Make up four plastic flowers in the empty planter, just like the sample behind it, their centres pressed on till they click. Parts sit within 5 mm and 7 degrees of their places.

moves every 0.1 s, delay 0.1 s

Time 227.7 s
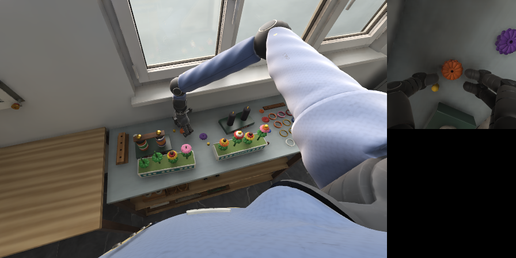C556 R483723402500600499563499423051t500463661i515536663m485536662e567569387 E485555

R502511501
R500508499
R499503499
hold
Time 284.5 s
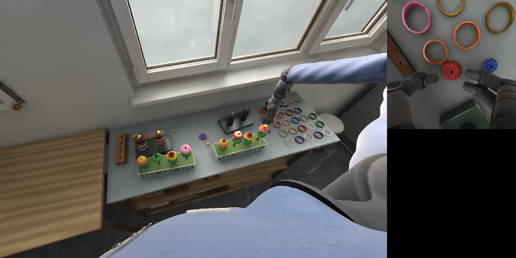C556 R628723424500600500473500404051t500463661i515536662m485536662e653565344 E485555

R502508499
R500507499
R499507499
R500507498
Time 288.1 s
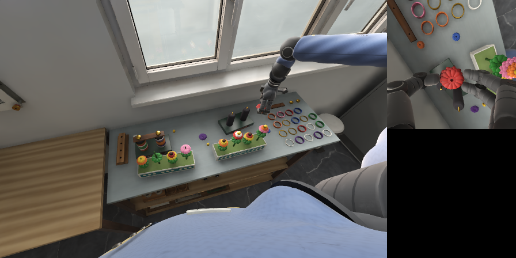C556 R596677408501600501477501403045t500465660i515532660m485533660e663547334 E485555

R450484474499487500500t500502498
R450486474499486500500
R449488474499487501500e484495518
R450490474499488501500e480493521
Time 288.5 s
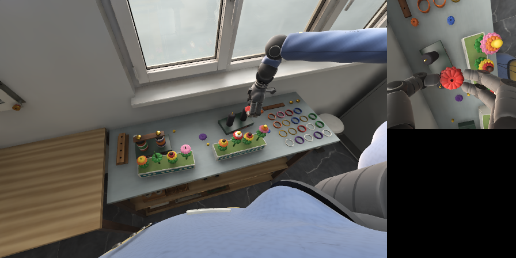C556 R575671398500600501495501400045t500465658i515532660m485533660e657546341 E485555

R449492473499489500500
R449494473499490500500
R449495473500491500500
R449495473500491501500e471499525
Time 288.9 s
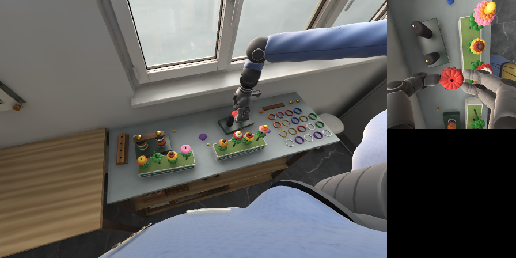C556 R555669388501600501510501401045t500465658i515532660m485533660e647545351 E485555

R448497473499491501500e468498527
R449498473499492500500e465500528
R449498473500493500500e461503528
R449499473500492500500e461503527
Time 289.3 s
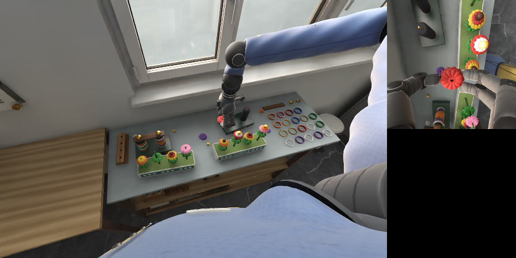C556 R533668377501600501522500402045t500465658i515532660m485533660e631543364 E485555

R449499473499491501500e457502526
R450499474499491501500
R449499473500491500500
R449499473500490500500
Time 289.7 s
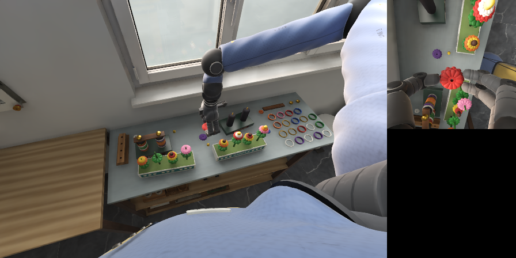C556 R512669367501600500534500406045t500465658i515532660m485533660e611545376 E485555

R449499473500489501500e447502520
R450500473500489501500
R449500473500487500500
R449500473500486500500
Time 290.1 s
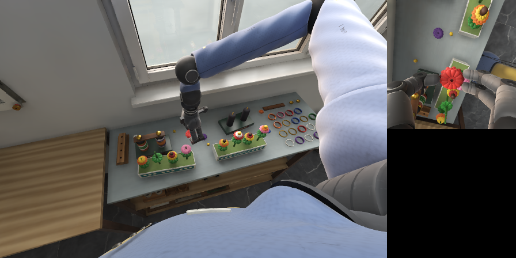C556 R491669356500600500550500413045t500465658i515532660m485533660e586546385 E485555

R449500474500486500500e442503511
R449500473500489501500
R449501473500493501500e442502505
R450502473e435489501
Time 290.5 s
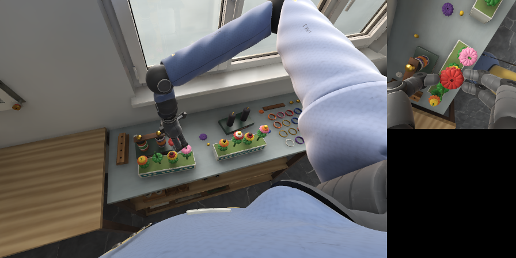C556 R470670346500600500563500422045t500465658i515532660m485533660e561546389 E485555

R450503474e436487499
R452503475499500500500
R458505477
R470508483
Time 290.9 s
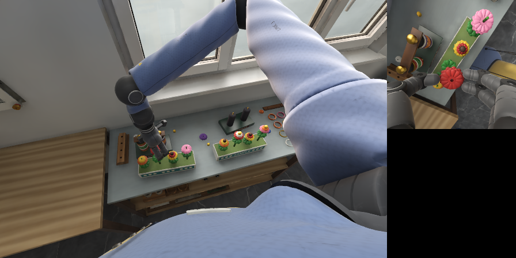C556 R451672337501600500563499423045t500465658i515532660m485533660e535545388 E485555

R481507490
R491504495t500502501m500497499
hold
hold
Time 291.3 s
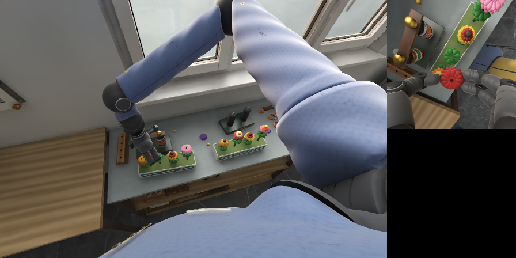C556 R446674334500600500563500423045t500465659i515532660m485532660e529547387 E485555

hold
hold
hold
R499500499
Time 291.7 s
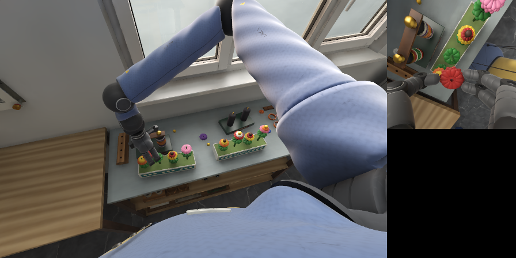C556 R446674334500600500563500423045t500465660i515532660m485532660e530547387 E485555

hold
hold
hold
hold
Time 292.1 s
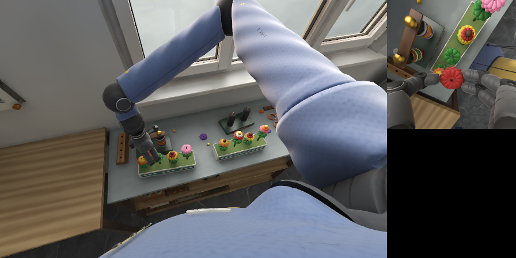C556 R446674334500600500563500423045t500465660i515532660m485532660e530547387 E485555

hold
hold
R506501504
R513504510
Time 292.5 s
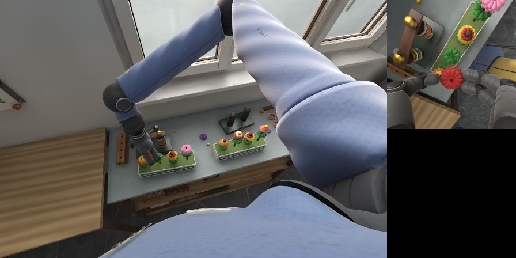C556 R447674335500600500563500423045t500465660i515532660m485532660e531547388 E485555

R516505513
R513504511
R507503507
R502502502
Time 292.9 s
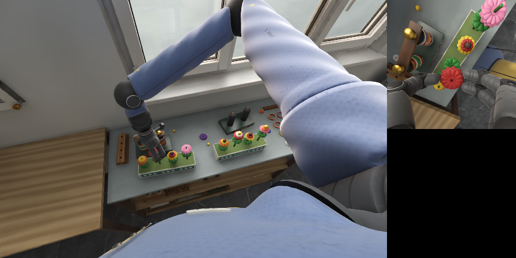C556 R452677340500600499563500423045t500465660i515532660m485532660e538549388 E485555

R499502499
R499502498
R499503498e499499500
R500503499
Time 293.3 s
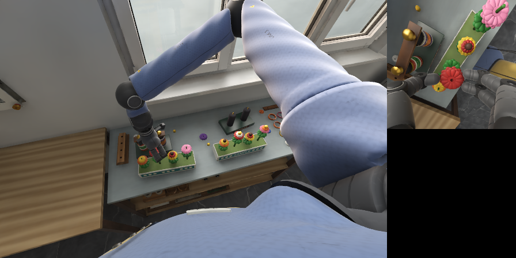C556 R452678340500600500563500423045t500465660i515532660m485532660e538549388 E485555

hold
hold
hold
hold
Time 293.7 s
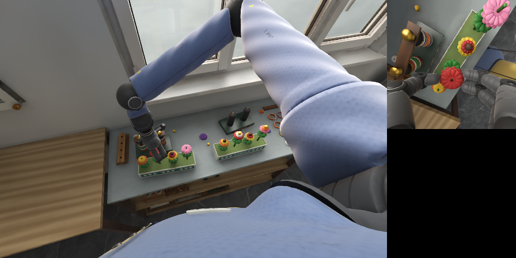C556 R452679340500600500563500423045t500465660i515532660m485532660e537549388 E485555

hold
R499505499
R499510499
R499512499
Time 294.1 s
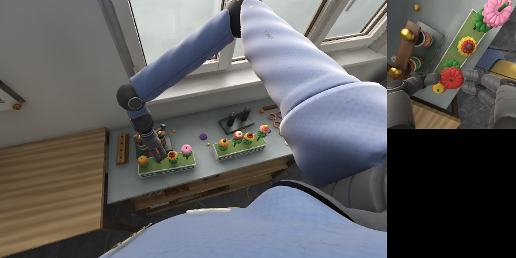C556 R452681340500600500563500423045t500465660i515532660m485532660e537551388 E485555

R499510499
R500506498
hold
hold
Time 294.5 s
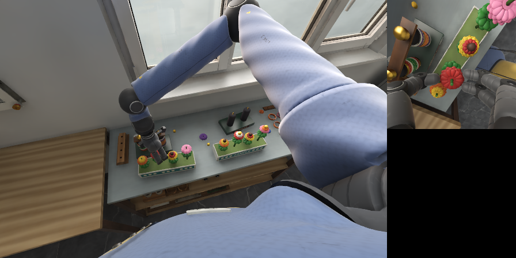C556 R452684340500600500563500423045t500465660i515532660m485532660e537553388 E485555

hold
Rt500502498m500498499
Rt500501500i500499500m500499500
R499499499t500499501i500501500m500501500
